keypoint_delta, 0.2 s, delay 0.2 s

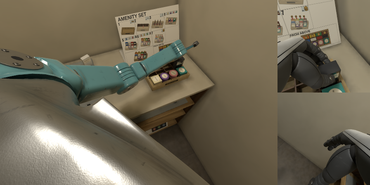R 312 738 -196, 0 100 0, 93 0 36, 96, tips 15 -12 123, 21 106 124, 4 106 125. L 248 519 561, 56 82 12, 39 -13 -91, 22, tips 15 -26 124, 24 -62 125, 6 -64 125. Base. Head 40 58. Camera 1470, 0 85 53, 100 0 0

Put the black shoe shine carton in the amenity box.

R500500500t500500500 L500510500494503513505499486t501484496i499508497m499508497 B500500500 E499500
